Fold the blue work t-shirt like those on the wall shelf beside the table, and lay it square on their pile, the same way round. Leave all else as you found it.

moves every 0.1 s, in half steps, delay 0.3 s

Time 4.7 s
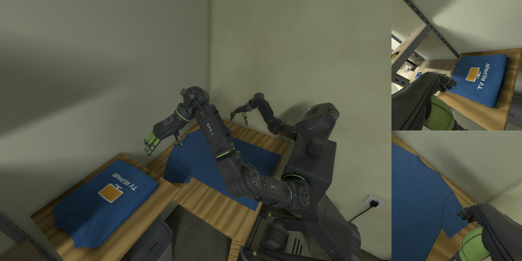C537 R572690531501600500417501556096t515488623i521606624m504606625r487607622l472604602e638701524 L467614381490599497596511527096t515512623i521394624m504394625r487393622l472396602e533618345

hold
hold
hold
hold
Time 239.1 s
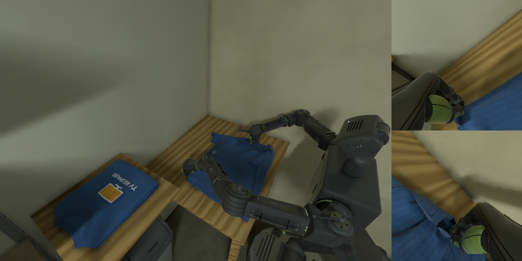C537 R595726515504600505532494595000t514544624i523551626m504546624r488547622l472549609e659664498 L483718440483598512581521445000t515461625i521448626m502451626r487453621l472451609e530651350

R506480502
R504490499503500499500
hold
hold
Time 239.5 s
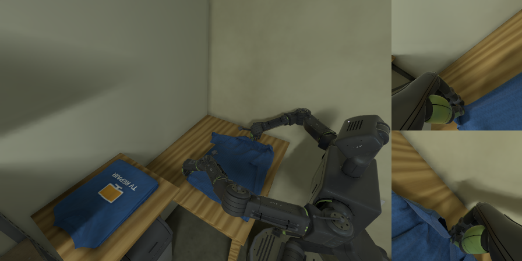C537 R597720516508599511531487594000t514545624i523551626m504546624r488547622l472549609e659662498 L483718440483598512581521445000t515461625i521448626m502451626r487453621l472451609e530651350

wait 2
R501498498502500501500
R508494509505500497500
R515492518508498494500
R520490523511498493500
R521492526511500493500
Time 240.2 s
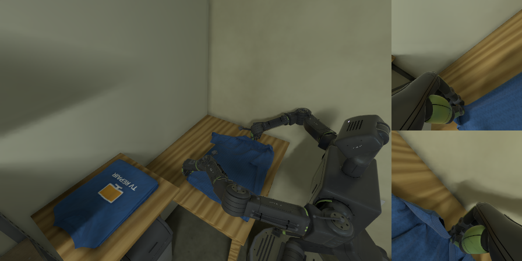C537 R597720517509599512531486594000t514545624i523551626m504546624r488547622l472549609e659661498 L483718440483598512581521445000t515461625i521448626m502451626r487453621l472451609e530651350

R520494528511500493500
R522498528513498492500
R522500528513498492500
R520506528511500493500e502498501
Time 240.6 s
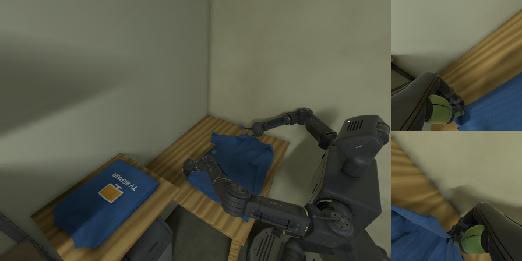C537 R601718523514597519529478593000t514545624i523551626m504546624r488547622l472549609e662661499 L483718440483598512581521445000t515461625i521448626m502451626r487453621l472451609e530651350

R519512527511500493500
R517518525511500493500
R518524523510500495500
R517526520510500495500
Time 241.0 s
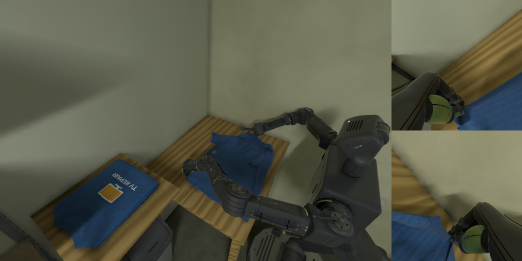C537 R606720530519594527527468591000t514545624i523550626m504546624r488547622l472549609e664661499 L483718440483598512581521445000t515461625i521448626m502451626r487453621l472451609e530651350

R513528517508500494500
R510526514508500496500
R506514508
hold
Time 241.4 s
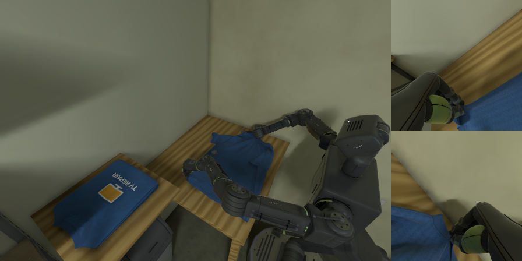C537 R610725536524591534525460588000t514545624i523550626m504546624r488547622l472549609e664663499 L483718440483598512581521445000t515461625i521448626m502451626r487453621l472451609e530651350

hold
R501496496
hold
hold
hold
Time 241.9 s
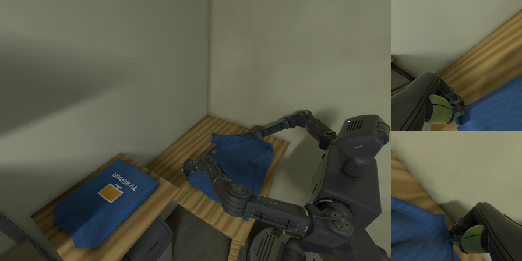C537 R611728537525590536524458587000t514545624i523550626m504546624r488547622l472549609e664665498 L483718440483598512581521445000t515461625i521448626m502451626r487453621l472451609e530651350

R501494498t504527486
Rt503517492i497491496m500502499r499506501l499505501
R501492498t501494499i499505499m499517503r499515501l499512501
R501492498t502485501i499514500m500519502r499522500l500519500
R501492498t502477501i499518500m500516502r500517499l501519499
R501492496t501479501i499516499m500512500r501510499l501512499
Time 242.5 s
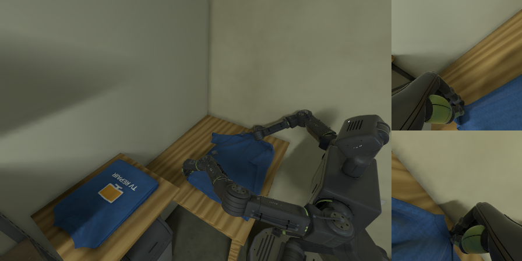C537 R611728537525590536524458587000t514545623i522551626m504548624r487550622l471552610e664665499 L483718440483598512581521445000t515461625i521448626m502451626r487453621l472451609e530651350

R501492496t500490500i499509499r501504499l501506499
R499490497i500503500
R489472501494494500500r500501500
R480454502489486501500t500501500
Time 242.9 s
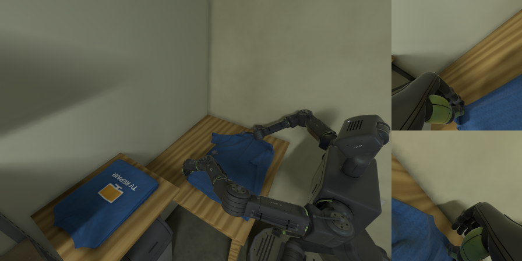C537 R611727537525590536524458587030t515523624i521569625m504568626r487569622l472572609e664665499 L483718440483598512581521445000t515461625i521448626m502451626r487453621l472451609e530651350

R474446502487484502500i500499500e510470503
R472448503485482501500
R465460503487480502500
R461476502489478503500
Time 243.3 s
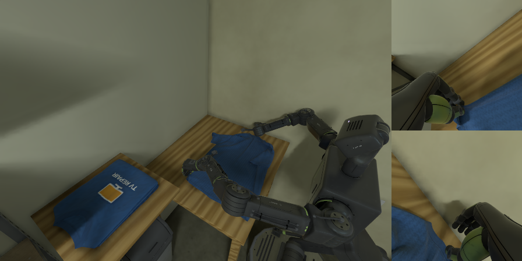C537 R608720538522592533519463591033t516523624i521571625m504571626r487571621l473573609e666662499 L483718440483598512581521445000t515461625i521448626m502451626r487453621l472451609e530651350

R458486501493476502500
R456492500497474503500
R451496501497470503500
R449498500497470503500
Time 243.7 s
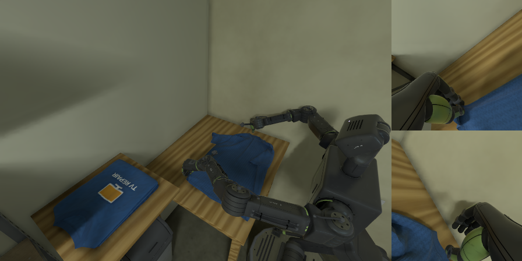C537 R600714539516595526505473596032t516523624i521570625m504571626r487571621l473573609e667658499 L483718440483598512581521445000t515461625i521448626m502451626r487453621l472451609e530651350

R447498502499470504500
R445498501499470504500e488496498
R443498501498468506500e484498499
R439498499498468506500e482502498
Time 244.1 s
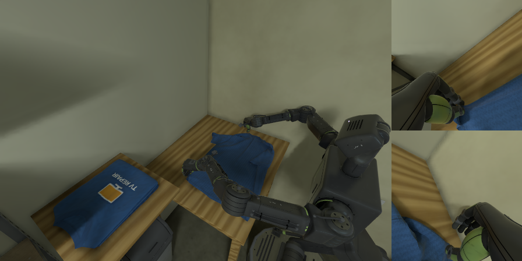C537 R589714540509596526484475596032t516523624i521570625m504571626r487571621l473573609e665658499 L483718440483598512581521445000t515461625i521448626m502451626r487453621l472451609e530651350

R437498501499468504500e472500497
R437500501497470503500
R435500500497470503500
R435500498498470506500
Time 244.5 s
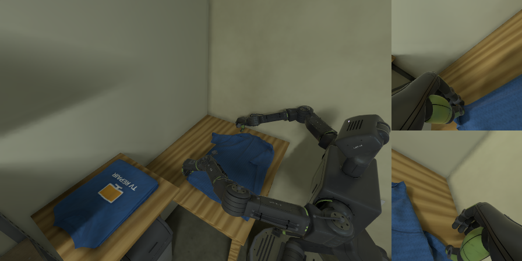C537 R575714541499597526462476589032t516523624i521570625m504571626r487571621l473573609e661658498 L483717440483598512581521445000t515461625i521448626m502451626r487453621l472451609e530651350

R435502498498470506500
R435500500499472504500
R435502500499474504500
R435504498499474504500
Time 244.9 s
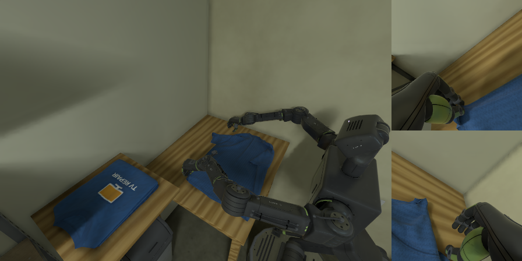C537 R560715541491597522443477579032t516523624i521570625m504571626r487571621l473573609e654659498 L482718440483598512581521445000t515461625i521448626m502451626r487453621l472451609e530651350

R437504499499476504500
R439502499499476504500
R444504499499478504500
R450504499499482504500
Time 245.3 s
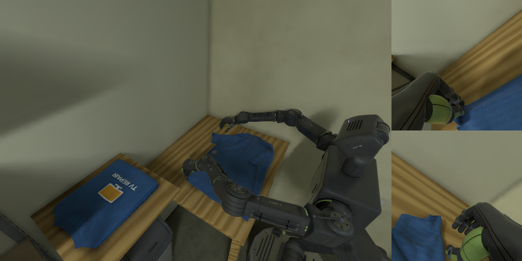C537 R545716542485597518429477566032t516523624i521570625m504571626r487571621l473573609e644661495 L482718440483598512581521445000t515461625i521448626m502451626r487453621l472451609e530651350

R472502497499488502500
hold
R503496499502500501500
hold
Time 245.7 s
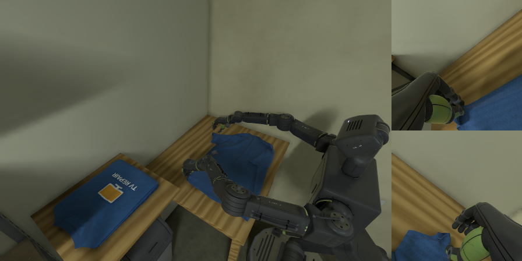C537 R533718542480597513420476555032t516523624i521570625m504571626r487571621l473573609e631665489 L482718440483598512581521445000t515461625i521448626m502451626r487453621l472451609e530651350

R501496496
R501500496
R501512496
R501526496502500501500
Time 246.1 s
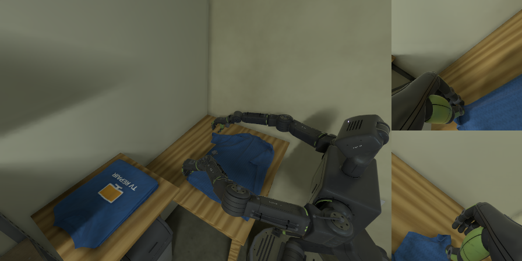C537 R533718542480597514420476555032t516523624i521570625m504571626r487571621l473573609e630666488 L483717440483598512581521445000t515461625i521448626m502451626r487453621l472451609e530651350

R501532496
R503532499501500503500
R501528498
R501524496
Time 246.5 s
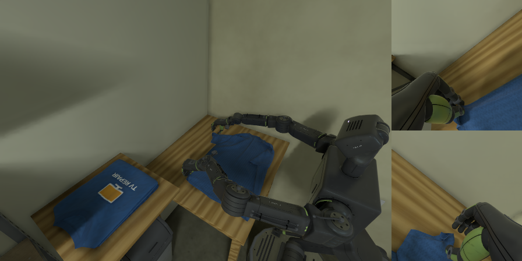C537 R533722542480597514420475554032t516523624i521570625m504571626r487571621l473573609e629668488 L482718440483598512581521445000t515461625i521448626m502451626r487453621l472451609e530651350

R502518494
R503514497
R503508497
R503504497
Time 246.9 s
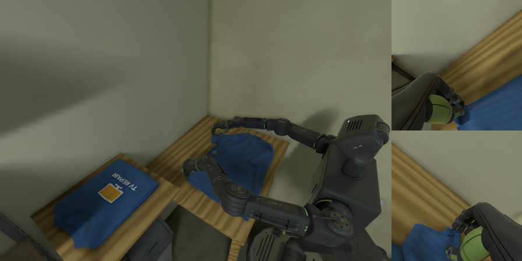C537 R532729542479597515420474554032t516523624i521570625m504571626r487571621l473573609e628672487 L482718440483598512581521445000t515461625i521448626m502451626r487453621l472451609e530651350

Rt499500500
hold
hold
Rt499499501
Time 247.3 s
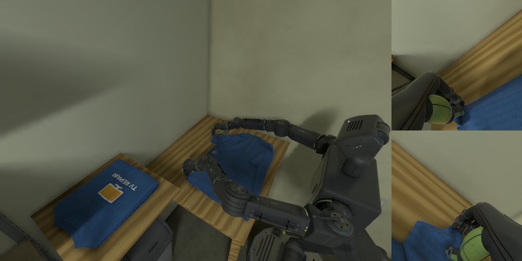C537 R532730542479597515420474554032t516524624i521570625m504571626r487571621l473573609e627674486 L483717440483598512581521445000t515461625i521448626m502451626r487453621l472451609e530651350

hold
R504502495t500504501i500495500m500494500r500495500l500495500
Rt500505500e501496498
R506502496t500506500i500495500m500494500r500495500l500495500
R506502496t500505500i500495500m500494500r500495500l500495500 L501498498
R506502496t500504500i500495500m500494500r500495500
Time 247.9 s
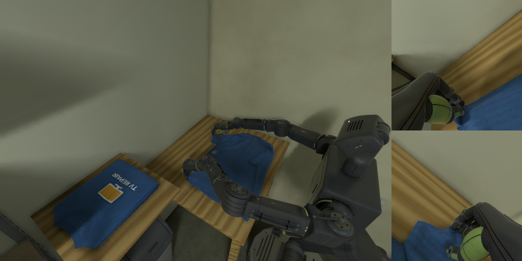C537 R532730542479597515420474554027t515526625i521568625m504568626r487569622l472571609e627674486 L482718440483598512581521445000t515461625i521448626m502451626r487453621l472451609e530651350

R506502496t500504500i500495500m500494500r500495500l500495500
R506500494t500504500i500495500m500494500r500495500l500496500
R506500494t500504500i500495500m500494500r500495500l500496500
R506500496t500504500i500494500m500494499r500495500l500496500
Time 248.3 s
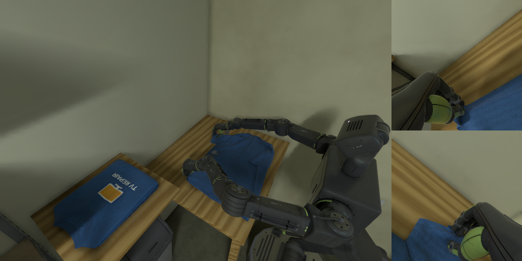C537 R533731542479597515420474554014t515533624i521562626m504561626r487562622l472565609e628673487 L482718440483598512581521445000t515461625i521448626m502451626r487453621l472451609e530651350

R506500496t500504500i500494500m500493499r500495500l500496500
R506500494t500504500i500494500m500494500r500495500l500496500
R506500494t500505500i500493499m500494500r500495500l500496500
Rt500505500i500492498r500495500l500496500
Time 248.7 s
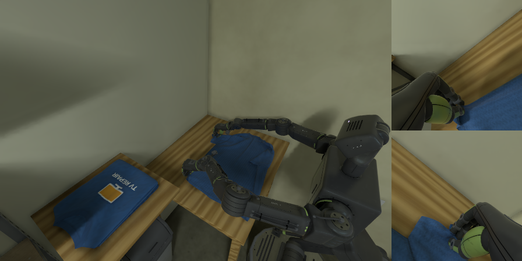C537 R534731541479597515420474554002t515537624i521556626m504554626r487556622l472560609e629672487 L482718440483598512581521445000t515461625i521448626m502451626r487453621l472451609e530651350

Rt500507500r500495500l500495500
R505502497t501509497i499492497m501495497r500496500l501494500
Rt502521492i498486495m501491496
Rt504531485i497480492m502488494
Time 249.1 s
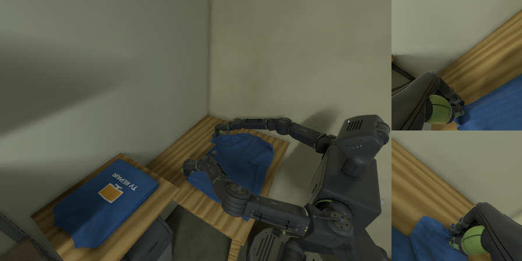C537 R534731541479597515420474554000t515539626i522553626m503551627r487550622l472555609e630672488 L482718440483598512581521445000t515461625i521448626m502451626r487453621l472451609e530651350

Rt504534484i497479491
Rm501489494
hold
hold
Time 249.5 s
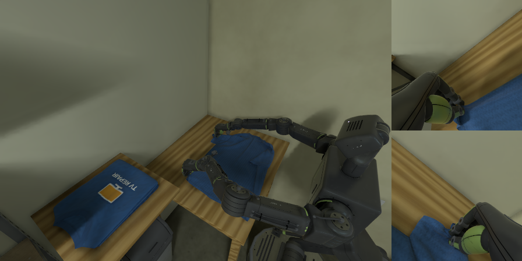C537 R534731541479597515420474554000t515539626i522552626m506550627r487547622l473549609e630672488 L482718440483598512581521445000t515461625i521448626m502451626r487453621l472451609e530651350

R505488497 L503496497
R504476499499500497500 L508494496499500497500
R506464500 L508490494
R505458497499500497500 L508490494499500497500
R509458499 L511490493497500497500
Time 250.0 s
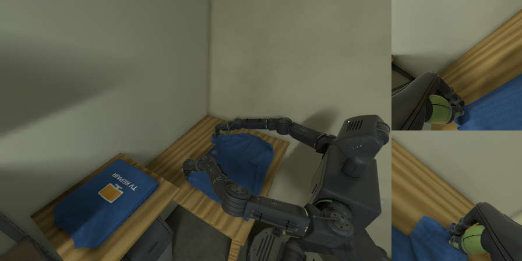C537 R535730541479597515420474554000t516539626i522551626m508550627r487547622l473549609e631671489 L483718440483598512581521445000t515461625i521448626m502451626r487453621l472451609e530651350

R509458499499500497500 L511490493497500497500
R511458497497500495500 L509490492499500497500
R512458495497500495500 L509490492499500497500
R516458495497500495500 L509490492497500497500
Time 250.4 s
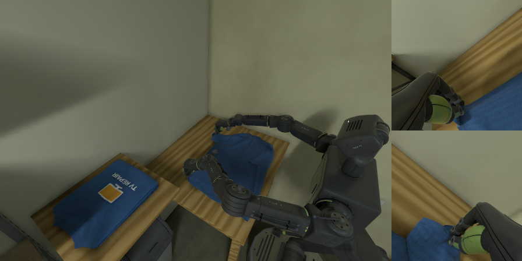C537 R536723541481597514420476555000t516539626i522551626m508550627r487547622l473549609e633667490 L484716439485598510581518445000t515461625i521448626m502451626r487453621l472451609e530649349

R519460494496500494500e509474505 L511492493497500497500
R520464490496500494500 L511492493499500497500
R522466490497500495500 L508492494499500497500
R522470490497500495500 L508492494499500497500
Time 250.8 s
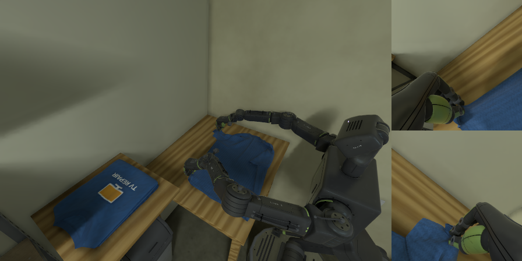C537 R538715541484598512419480555000t516539626i522551626m508550627r487547622l473549609e635663491 L486714438487599508582515445000t515461625i521448626m502451626r487453621l472451609e530648348

R520474490 L508492494499500497500
R513484492
hold
R501498498498500499500
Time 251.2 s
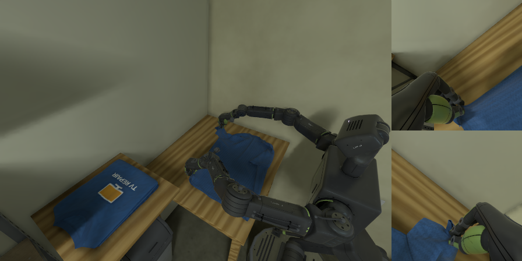C537 R543708540488599509418485556000t516539626i522552626m508550627r487547622l473549609e639658493 L488713437489599507582513444000t515461625i521448626m502451626r487453621l472451609e530647347

R501498498
hold
hold
hold
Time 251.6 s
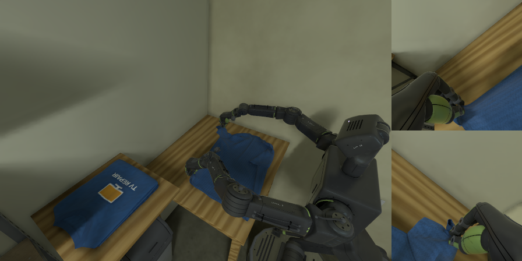C537 R544706539488599508418486556000t516539626i522552626m508550627r487547622l473549609e641657494 L488713436490599507582512444000t515461625i521448626m502451626r487453621l472451609e530646347

L501496498
R503496497
hold
hold
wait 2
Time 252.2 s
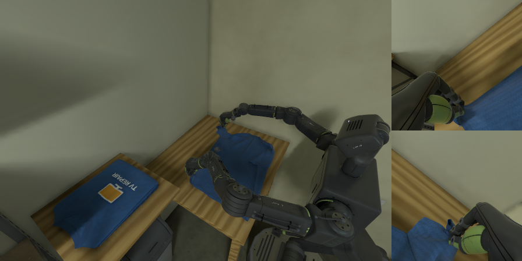C537 R544706539488599508418486556000t516539626i522552626m508550627r487547622l473549609e641657494 L488713437490599507582512444000t515461625i521448626m502451626r487453621l472451609e530646347

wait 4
R509488490501500498500 L506494496
R519480485499500496500 L511490491499500497500
R526474483499500496500 L514488488
R527474481499500496500 L514490488499500497500
R528478478499500496500 L514490488499500497500
R530480478498500493500 L516492488497500497500
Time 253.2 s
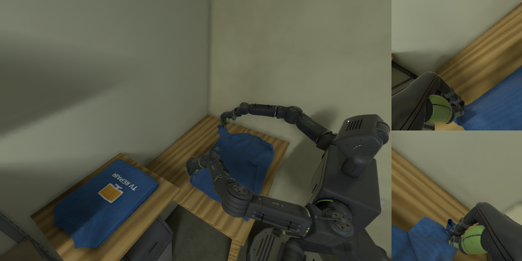C537 R545705538489599508418487556000t516539626i522552626m508550627r487547622l473549609e643655495 L489712436490599506582512444000t515461625i521448626m502451626r487453621l472451609e530646346

R533480477498500493500e524480504 L517492487497500497500
R535482476498500493500 L519492485497500495500
R538486472498500493500 L520494483
R539490471498500493500 L522496484499500497500
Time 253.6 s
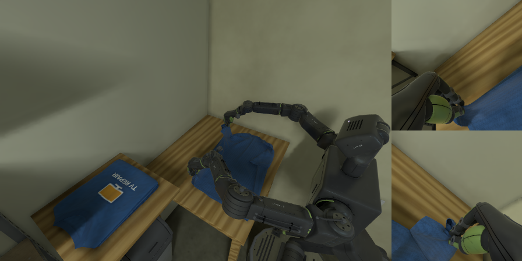C537 R552700534494600507418491556000t516539626i522552626m508550627r487547622l473549609e649653496 L493710434492600505583509444000t515461625i521448626m502451626r487453621l472451609e530644344

R541496471498502493500 L522498484497500497500
R543502470499504491500 L523500482497500495500
R544508468499506489500 L523504480
R545510466499506489500 L525506481499500497500e500494487
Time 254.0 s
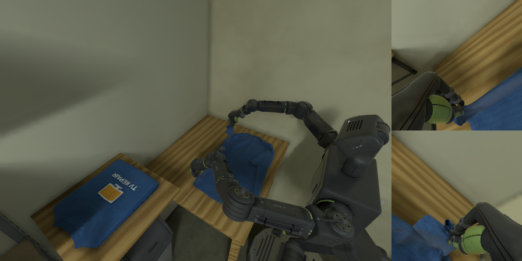C537 R560697528498600506417495556000t516539626i522552626m508550627r487547622l473549609e657649497 L497709431495600503583506444000t515461625i521448626m502451626r487453621l472451609e530643341

R545514464499506491500 L525508481497500497500e501494492
R545518466501506492500 L525510481497500497500e499498489
R540522469501506490500 L525512483497500497500e499502491
R535522471499506489500 L522512484e499502491
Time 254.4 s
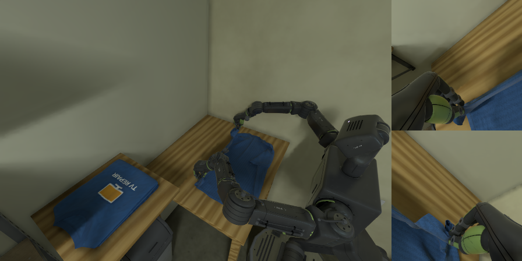C537 R570699521505600505420501559000t516540626i522552626m508550627r487547622l473549609e664649498 L502710427497600502583503444000t515461625i521448626m502451626r487453621l472451609e530642338

R531526474499504491500 L520514483497500495500e499504491
R529530476499504491500 L520518483e498506493
R526534477499504489500 L519522485497500497500
R523536480501504490500 L517524487497500497500
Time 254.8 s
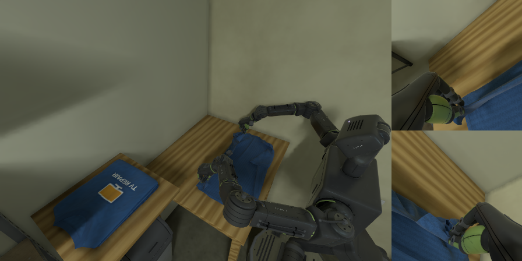C537 R578703515511599505422506563000t516540625i522552626m508550627r487547622l473549609e669650498 L507713424499600500583500444000t515461625i521448626m502451626r487453621l472451609e530642336

R521540481501504492500 L514526488
R518542483500504494500 L514526490499500497500
R518542485500504494500e496506501 L514526490499500496500
R515540486500504494500 L513526492
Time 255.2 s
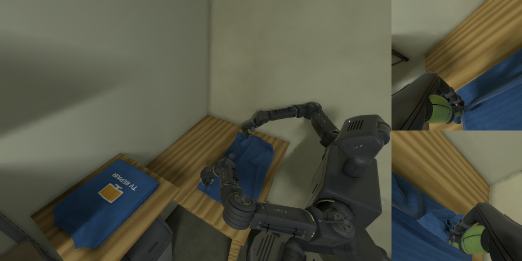C537 R585712510519598504425512565000t516540625i522552626m508550627r487547622l473549609e670652498 L512718421502600498583497444000t515461625i521448626m502451626r487453621l472451609e529643335

R511536487500504494500 L509524490499500497500
R507534490500502494500 L509520492
R504520493 L506512496
hold
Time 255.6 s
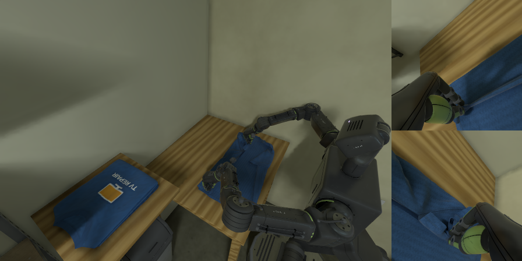C537 R589721507524597503428516568000t516540625i522552626m508550627r487547622l473549609e670654499 L514724419505600497583494444000t515461625i521448626m502451626r487453621l472451609e528646335

L501498498
hold
hold
hold
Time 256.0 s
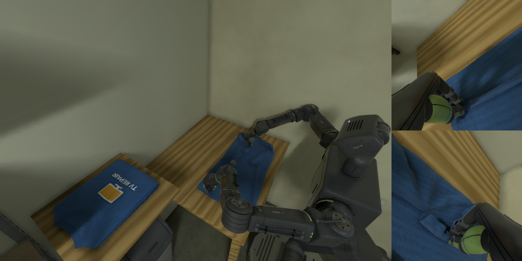C537 R590726506527596503429518568000t516540625i522552626m508550627r487547622l473549609e668655499 L516728418506600496583493444000t515460625i521448626m502451626r487453621l472451609e528648335

hold
R498498499 L499498497
hold
R501498498
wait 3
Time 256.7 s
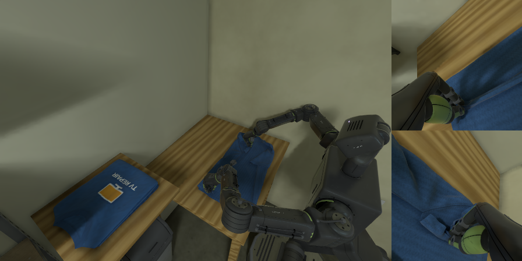C537 R590726506527596503429518568000t516540625i522552626m508550627r487547622l473549609e668655499 L515728418505600496583493444000t515460625i521448626m502451626r487453621l472451609e528648335

hold
L504500495499500497500
L506502494
L507504492499500497500
L507504490499500497500
L507504492499500497500
L507502492499500497500e501494503
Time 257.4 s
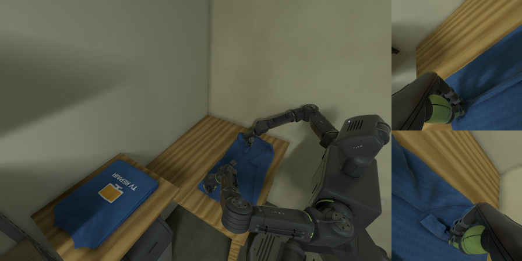C537 R590726506527596503429518568000t516540625i522552626m508550627r487547622l473549609e668655499 L516728418507600496582492444000t515460625i521448626m502451626r487453621l472451609e528648335

L506500496
hold
L501498498
hold
